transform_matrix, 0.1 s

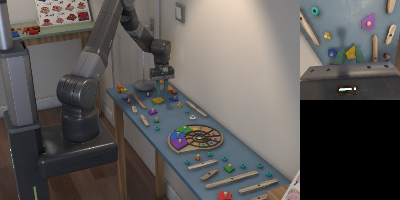R 530 268 75, 0 0 -100, -99 15 0, 26. Base. Camera -278 -1510 981, 35 83 -44, 92 -39 -2
matrix: -0.146 -0.989 0.003 0.530 -0.989 0.146 -0.002 0.268 0.002 -0.003 -1.000 0.075; gripper: 0.026
base: 0.000 0.000 0.000

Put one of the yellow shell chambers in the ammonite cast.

matrix: -0.138 -0.990 0.002 0.533 -0.990 0.138 -0.003 0.307 0.003 -0.003 -1.000 0.062
